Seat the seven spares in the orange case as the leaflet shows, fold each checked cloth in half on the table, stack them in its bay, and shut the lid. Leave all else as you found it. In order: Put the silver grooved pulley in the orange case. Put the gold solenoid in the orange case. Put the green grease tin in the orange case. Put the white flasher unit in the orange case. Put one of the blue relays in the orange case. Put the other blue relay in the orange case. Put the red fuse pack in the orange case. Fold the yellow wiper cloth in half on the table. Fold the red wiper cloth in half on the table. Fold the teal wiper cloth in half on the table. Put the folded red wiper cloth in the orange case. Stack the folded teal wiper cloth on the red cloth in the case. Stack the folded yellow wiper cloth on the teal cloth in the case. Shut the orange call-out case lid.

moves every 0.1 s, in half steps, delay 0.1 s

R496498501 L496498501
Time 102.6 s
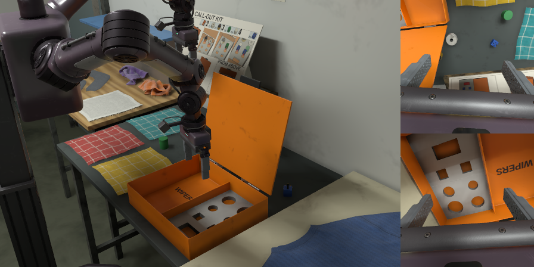C527 R487669530500600500457500590110e457556477 L480621620500600500457500590110e411543652

L494500502500506500500
R498498501 L491500503500514500500e493488492
L487502506500522500500e489482493
L485502507500530500500e491488499
L484504508499536498500e493494504
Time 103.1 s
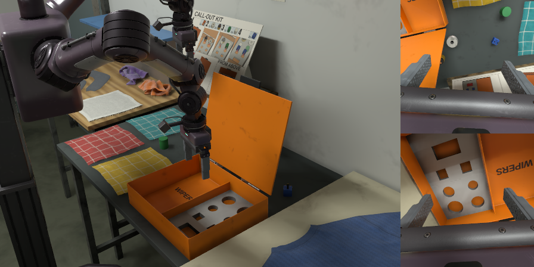C527 R487669530500600500457500590110e457556477 L478622620500600500469500595110e410540651

L484506508500536500500
L484504508500536500500
L484504508500536500500
L484504508500536500500
L483504506500536500500
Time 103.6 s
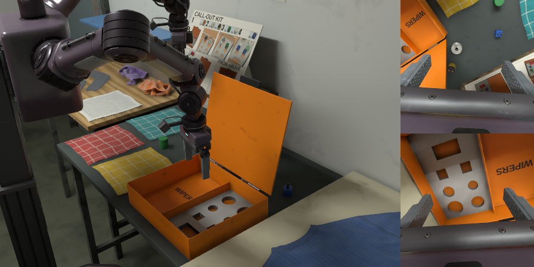C527 R487669530500600500457500590110e457556477 L475623622500600500504500600110e406538653

L483504506500536500500
L484504508500536500500
L484504508500536500500
L484504508500536500500
L484504508499536498500
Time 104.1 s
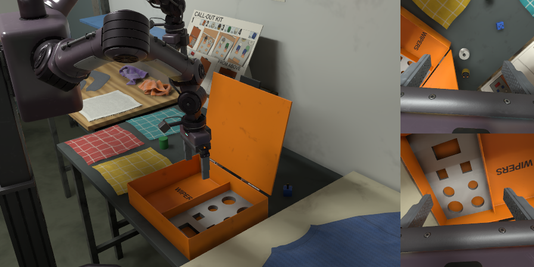C527 R487669530500600500457500590110e457556477 L471625624500600500538500593110e404537656

L484504508500536500500
L484502508500536500500
L485504507500536500500
L485504507500536500500
L484504508500536500500
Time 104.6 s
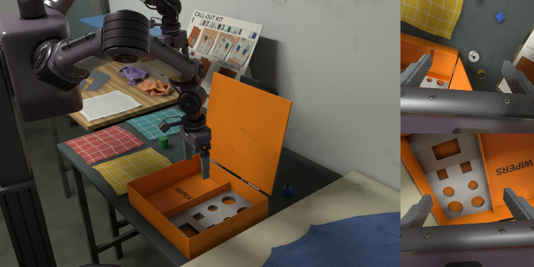C527 R487669530500600500457500590110e457556477 L468626626500600500567500574110e401535657

L484504508500534500500
L484504508500534500500e491490499
L484504508500536500500e491490497
L484504508500536500500e492494501
L484504508500536500500e492494501
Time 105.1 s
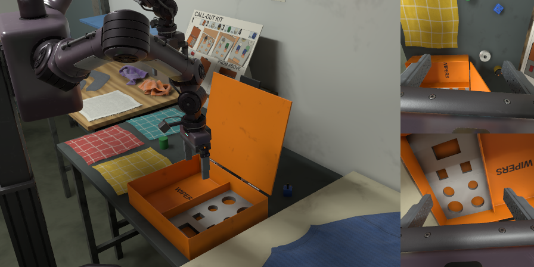C527 R487669530500600500457500590110e457556477 L464628628500600500588500547110e397533658

L484504508500536500500
L485504507500536500500
L484504508500536500500
L487502506500526500500
hold
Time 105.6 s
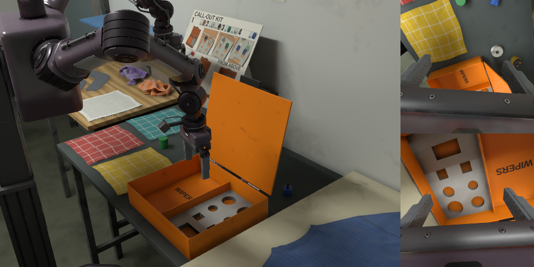C527 R487669530500600500457500590110e457556477 L461629630500600500599500515110e394531659

L496500501500502500500
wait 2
L496498501
hold
L492496503
hold
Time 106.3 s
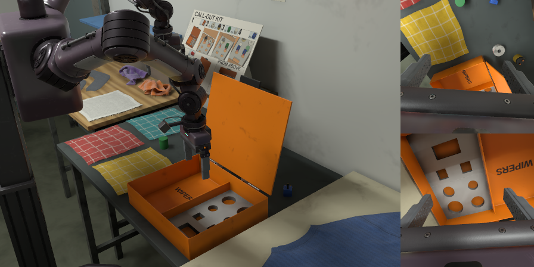C527 R487669530500600500457500590110e457556477 L461629630500600500599500513110e394531659

hold
hold
L496502506497514499500
L492506509497530499500e501510515
L487506513499536498500e499510515
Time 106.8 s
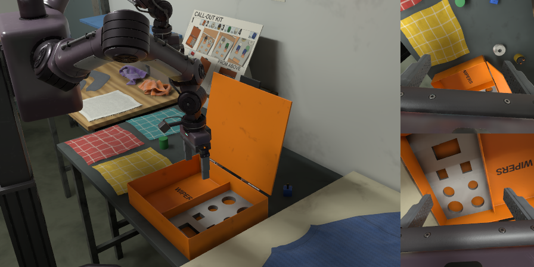C527 R487669530500600500457500590110e457556477 L460629630500600500600500508110e393531660

L485506513500536500500e499510515
L485504511500536500500e499512515
L485506511500536500500e497508511
L485506513500536500500e498508513
L485504513500536500500e499512515
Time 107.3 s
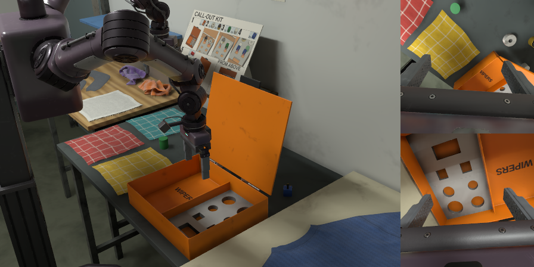C527 R487669530500600500457500590110e457556477 L457631634500600499597500474110e391533664

L485506513500536500500e496510514
L485506513500536500500e496510514
L485504511500536500500e497512516
L485504511500536500500e496508512
L485506513500536500500e496510514
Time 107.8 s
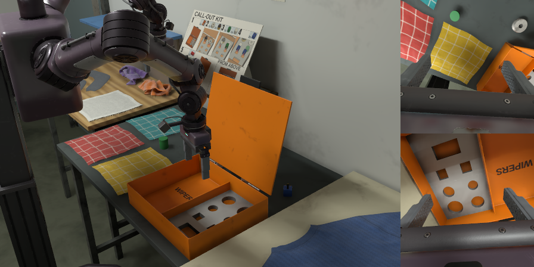C527 R487669530500600500457500590110e457556477 L454632637500600499582500443110e390536669

L485506513500536500500e497514516
L485506513500536500500e496508512
L485504513500536500500e494502506
L485504513500536500500e495506510
L485506513500536500500e497514516
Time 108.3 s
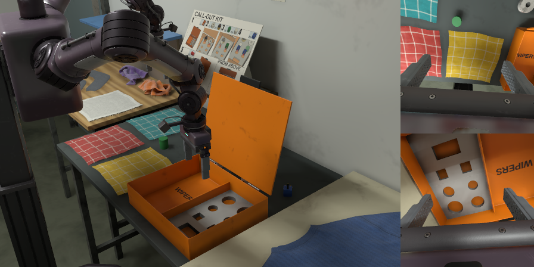C527 R487669530500600500457500590110e457556477 L451634640499600499557500418110e387537672

L485506513499536498500e496512514
L485506513500536500500e494512513
L485506513500536500500e496516514
L485506511500536500500e496512512
L487504511500536500500
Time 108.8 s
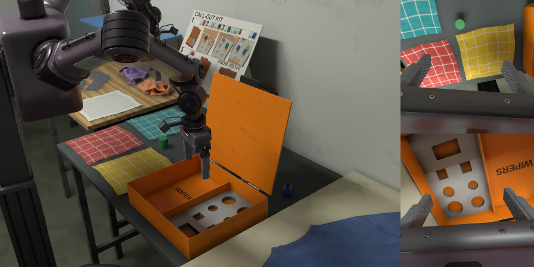C527 R487669530500600500457500590110e457556477 L448636644499600499526500403110e385541677

L485504513500536500500
L485504513500536500500e493508511
L485506513500536500500e494516515
L485508513500536500500e494512513
L487506513499534498500
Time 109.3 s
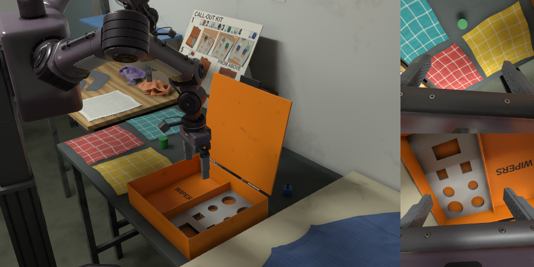C527 R487669530500600500457500590110e457556477 L445638647499600500492500400110e382543680

L489504510500528500500
L489502506500518500500
L494500502500508500500
hold
hold
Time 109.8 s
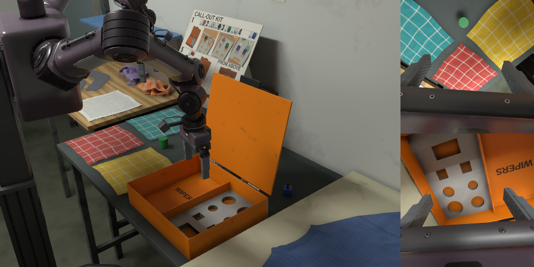C527 R487669530500600500457500590110e457556477 L443639649499600500470500405110e380543681

hold
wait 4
L496500501
L491500503 B501498498
L482498508 B503496495
L475498513500498500500 B505495493
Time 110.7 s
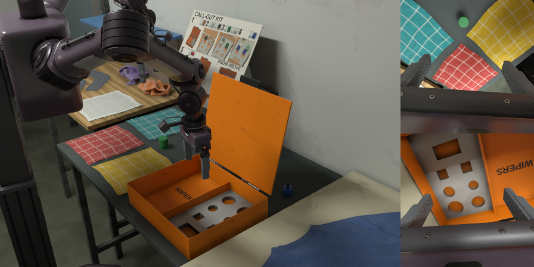C527 R487669529500600500457500590110e457556477 L443639649499600500470499405110e380543681

L472500516500496500500 B506493491
L467500520500494500500 B507491490
L461498522502494499500 B508490488
L455498523500496500500 B509490487
L451500525500494500500 B510489486
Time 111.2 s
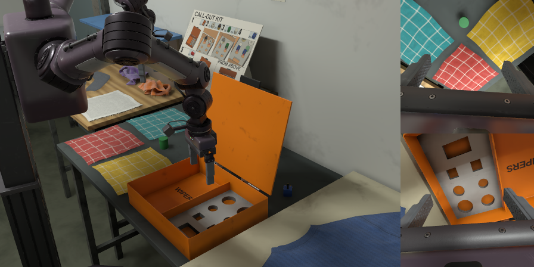C527 R491669522500600500461500592110e459556471 L443639649499600500470500405110e380545683

L452500527500494500500e452510514 B510488486
L452498527500494500500 B510488485
L453498524501494502500 B509489486
L455498523500494500500 B509489487
L458500525500496500500 B508490488
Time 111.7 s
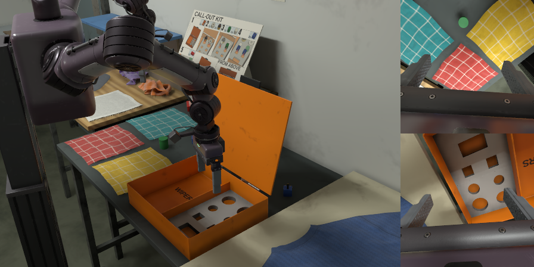C527 R496669512500600500466500594110e461556463 L443639649499600500470500405110e380550684

L463500521500496500500 B507491489
L468500517 B506493490
L475498513500498500500 B505494492
L482500510501498502500 B504496495
L487500506 B502498497
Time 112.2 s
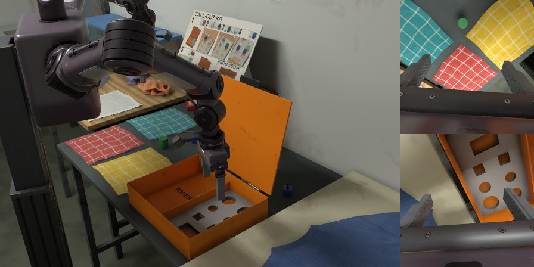C527 R499669504500600500469500595110e462556456 L443639649499600499469499405110e379557684

L492500503500498500500
hold
L496498501
hold
hold
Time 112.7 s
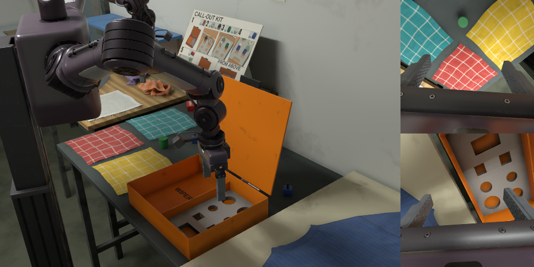C527 R499669504500600500470500595110e462556455 L443639649499600500470499405110e380558684

hold
hold
L496504499
R496496499e498506501 L496510499e504510499
Re493512498 L498516501e504516499
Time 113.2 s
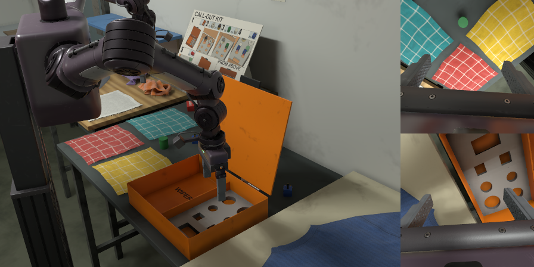C527 R499669504500600500470500595110e462556456 L443640649499600500470499405110e380558685

Re491518497 L498520501e504522499
Re491518497 L497526499e504526499
Re489522497 L497532499e504530499
Re489524497 L498534501e504534499
Re489526497 L498536501e504536499
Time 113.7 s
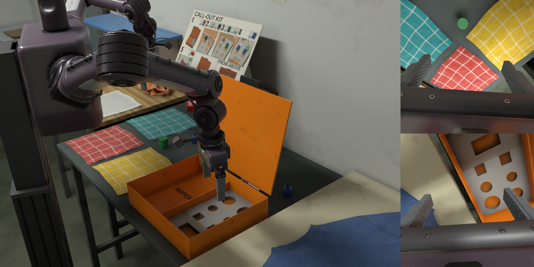C527 R499669504500600500470500595110e459561454 L443647649499600500470499405110e380565684

Re487526498 L497538499e504538499
Re487528498 L497540499e504540499
Re487528500 L498540501e504540499
Re489528499 L498540501e502538499
Re490528501 L497538499e502536499
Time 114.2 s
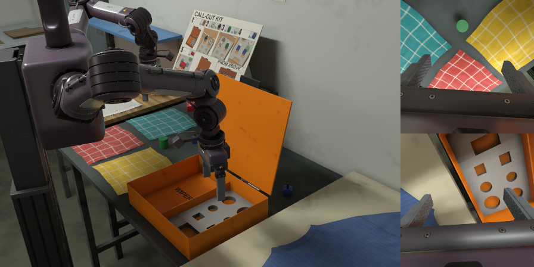C527 R499669504500600500470500595110e454569452 L443659649499600500470499405110e380577684

Re492524501 L497534499e502534499
Re492520503 L497530499e502530499
Re495516504 L498526501e504526499
R497500499e497514503 L498520501e504520499
Re499510504 L497514499e502514499
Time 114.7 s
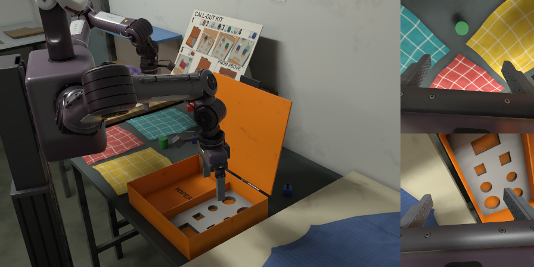C527 R499669504500600500470500595110e451576452 L443667649499600500470499405110e380586684

L497510499e502508499
hold
hold
hold
B504496495
B512487483
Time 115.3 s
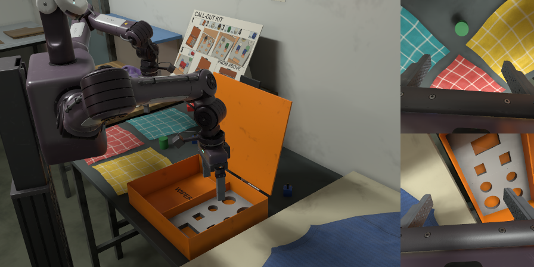C527 R499669504500600500470500595110e450578452 L443669649499600500470499405110e380588684

R503502497 B521477471
B525472467
B521477473
B511488486
hold
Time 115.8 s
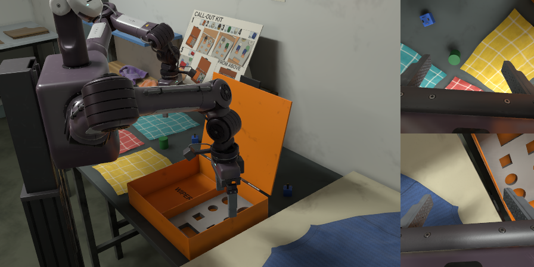C527 R508670485499600500479500598110e453578439 L465669635498600500461499408110e405588676

hold
hold
hold
hold
hold
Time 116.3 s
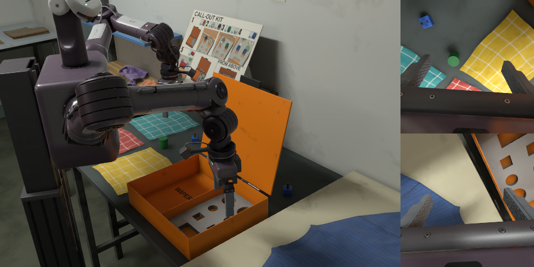C527 R505669486500600500479500598110e453578438 L463669636499600499461499408110e405588676

hold
hold
hold
hold
hold
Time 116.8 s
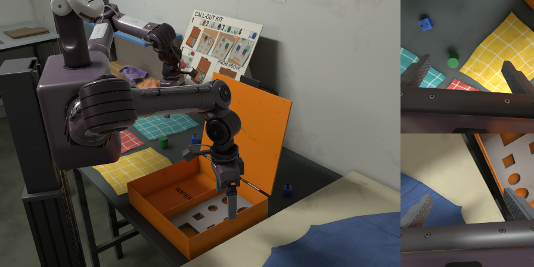C527 R506669485500600500479500598110e453578438 L464669635499600500461499408110e405588676

R501498497
R501496496502500499500
R499494492
R499494490503500497500
R501492489503500497500e487500494
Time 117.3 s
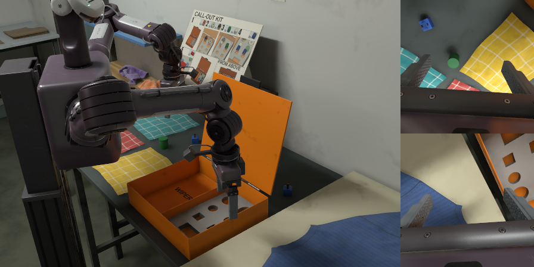C527 R507669484500600501479499598110e452578437 L465669635499600500461499408110e405588676

R503492489505498496500e485498494
R504490488505498496500e484502491
R504490486507498496500e484508489
R504490486507498496500e481510487
R504488486509496495500e478512486
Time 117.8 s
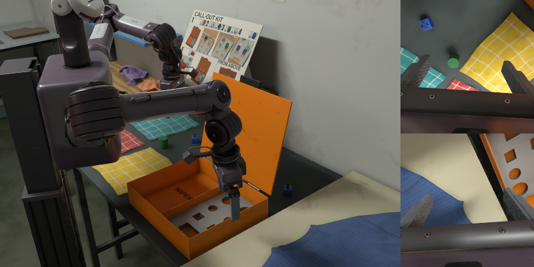C527 R508666481504600506478495597110e447580434 L465669635499600500461499408110e405588676

R504488486509496495500e478514486
R503488489510496492500e476516485
R503490491510494492500
R504490494512492492500
R505492496512492492500
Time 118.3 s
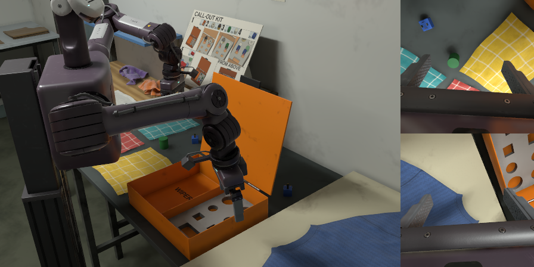C527 R510664478509598515473488596110e440585429 L465669635499600500461499408110e405588676

R506492498512490492500
R506492504514488491500e487532485
R507492508516486490500e490542484
R507494515515484489500e491540486
R508494518515482489500e496540489
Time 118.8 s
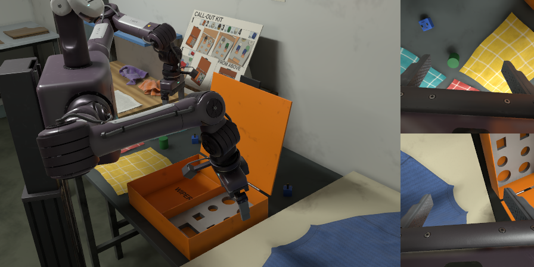C527 R512662478515595529462478590110e435594425 L465669635499600500461499408110e405588676

R508492525515480487500e501542491
R510490530515478487500e508544491
R510488535514474485500e513542496
R511488539514474485500e518542498
R512486542511474484500e525542500
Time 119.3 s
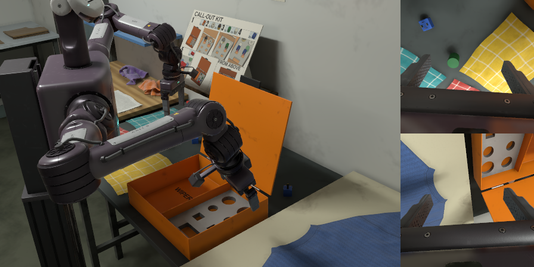C527 R516660485519587545441473576110e435604422 L465669635499600500461499408110e405588676

R511482547511472482500e528536503
R513480551510468480500e532530506
R511478551508468480500
R509476552506468481500
R509472552506468479500e538516513
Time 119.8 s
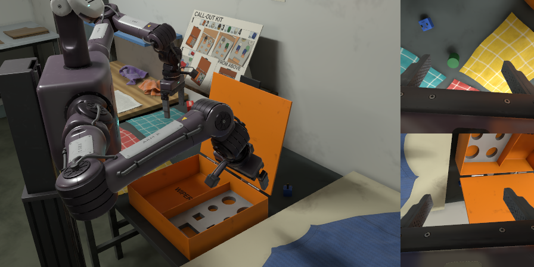C527 R520655498518579559418478554110e442613423 L465669635499600500461499408110e405588676

R507472552503468478500e540504512 Le503494497
R504470551501468477500e539500515
R506464555497464473500e544492517
R506466549496466474500e542484518
R505468540496468476500e535482518
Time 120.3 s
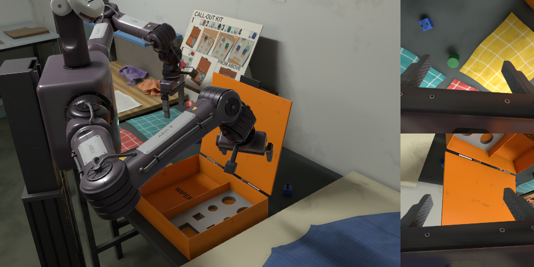C527 R522648512514575565403497525110e452614426 L465669635499600500461499408110e405588676

R502468537494470477500e534478518
R501468534492472475500e529472518
R501470529492472475500e525468517
R501470523490474476500e523466520
R502472518489476479500e520466516
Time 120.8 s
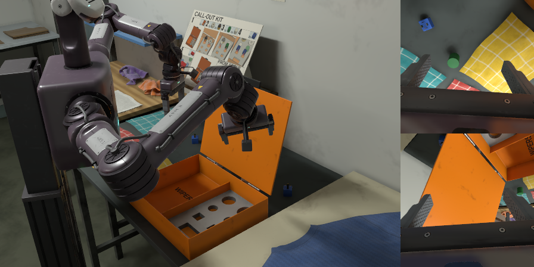C527 R524640522513576564402520496110e460607431 L465669635499600500461499408110e405588676

R503472514489478479500e514462516
R504472511489480479500e510460516
R504472507487482479500e507460515
R503474503487484481500e505462515
R504474499487486481500e500462513
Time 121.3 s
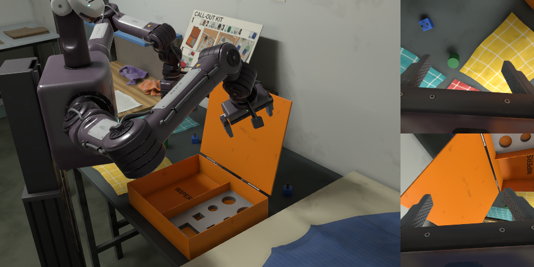C527 R526632525516580557411537473110e463597435 L465669635499600500461499408110e405588676

R505476496488488483500e497464511
R504478494489488485500e496466512
R504478494489490487500e495470510
R504478492489492487500e495472510
R503480491492492488500e492474509
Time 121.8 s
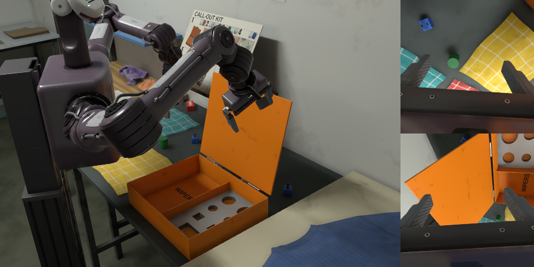C527 R528626524522584550422546458110e462588437 L465669635499600500461499408110e405588676

R503482491492494490500e492476507
R504484492492496490500e494478508
R502488493493496492500e496482508
R500490494494496494500e497488505
R500490494496498495500e497490505
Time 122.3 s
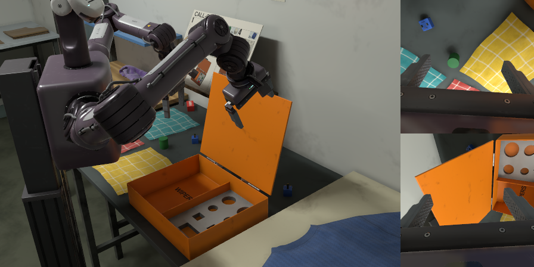C527 R529622522527585545429549450110e459582439 L465669635499600500461499408110e405588676

hold
R499496498
hold
hold
hold
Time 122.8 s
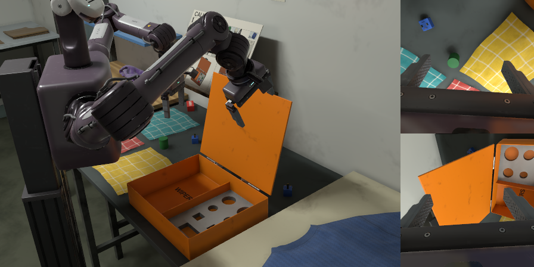C527 R530620522529585544430550449110e459581439 L465669635499600500461499408110e405588676

hold
R496498499
R495498497
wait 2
R501498504498498501497 L505504496499502496500
R506498511498498501491 L514512491496506493494e504518507
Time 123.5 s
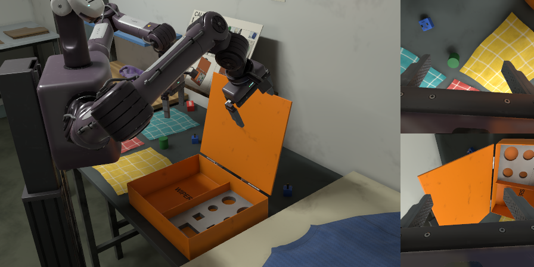C527 R529620521529585544430550449110e459581439 L465669635499600500461499408110e405588676

R510498516498500501500 L521520489492508490500
R513498519497500503487 L525524487492510488490
R515496520497500503500 L529524486491512486500e503530509
R515496520497500503494 L528524484491510486496e502538512
R515496518497500503500 L528524484491510486500e503536509
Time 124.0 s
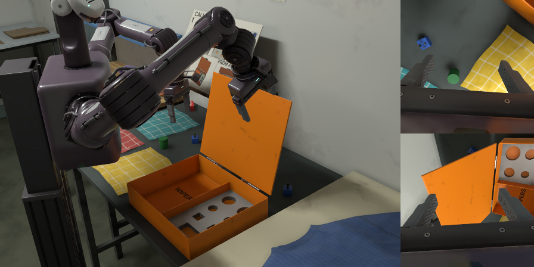C527 R533620526527587542430547447095e462577444 L471675631508599493453497412100e406594678

R515496518497500503494 L528524484490510484496e500532506
R515496518499500503500 L528524484491510486500e499530509
R515498518499500503494 L528524484491512486496e500528506
R515498518497500503500 L528524484491512486500e501522504
R515496520497500503494 L528522484490510484496e499524503
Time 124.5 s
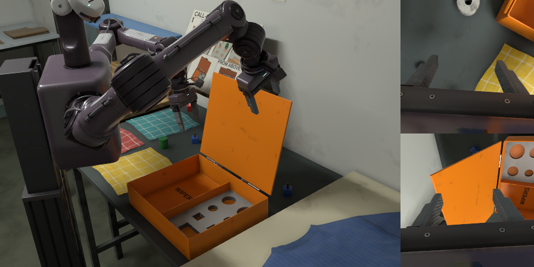C527 R538619531524589540428543446077e467572452 L479682627519597483444496417088e406603680

R515496520497500503500 L528522484491510486500e503522503
R515498518497500503494 L528522484489512487496e503520503
R515496518497500503500 L528522484489512487500
R515496518499500503494 L527524485491510486496
R515496518499500503500 L528524482490510484500
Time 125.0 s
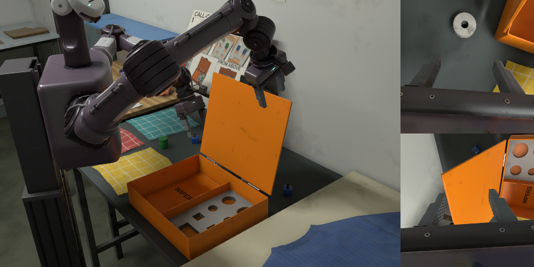C527 R543619537520591536427539444065e471568461 L488688623528591471435496424080e406609681

R515496518497500503494 L528522482490510484496
R515498518497500503500 L528522484491510486500
R514498516497500503497 L527520485491510486500e516512499
R513496513 L521516487492508490500e515514499
R507496508 L511510490496506493500
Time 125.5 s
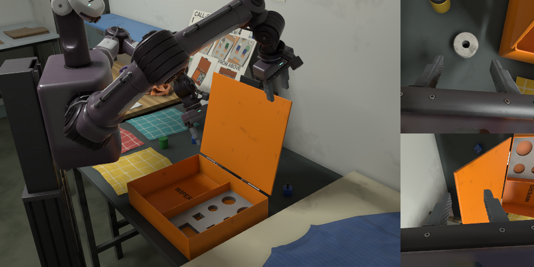C527 R547618542517592534426535443050e475566471 L496695619537584460428499431072e408611681

R501498502500500500500 L504504492498504494500
L499500496499502498497
L497498499500500500500
hold
hold
